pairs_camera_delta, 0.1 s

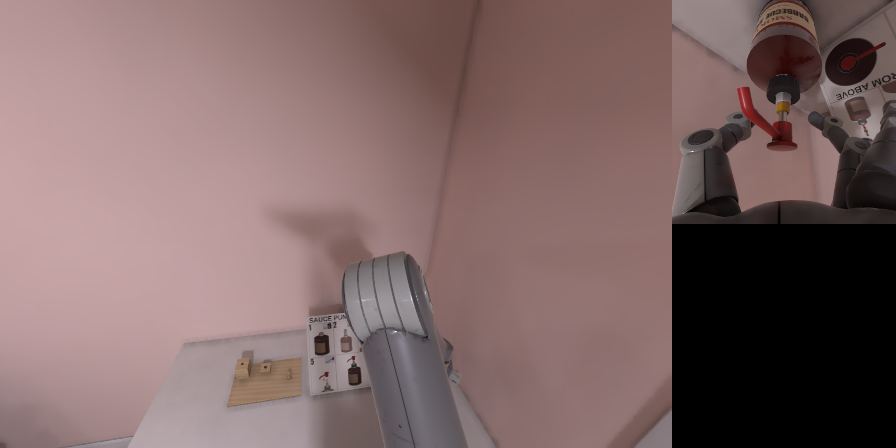R 331 487 770, 32 60 73, -80 -24 55, 67, tips 0 -47 176, 30 124 157, 0 44 178, -30 119 162. Base. Camera 979, 0 -92 -39

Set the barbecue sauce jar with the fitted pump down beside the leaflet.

position x=+1 y=+7 z=+3 rotation rx=-2.5 ry=+3.1 rz=+3.0 grip=+1 thumb thumb_x=+0 thumb_y=+0 thumb_z=+0 index index_x=+0 index_y=+0 index_z=+0 middle middle_x=+0 middle_y=+0 middle_z=+0 ring ring_x=+0 ring_y=+3 ring_z=-3 | base forward=+0 left=+0 turn_left=+0.0
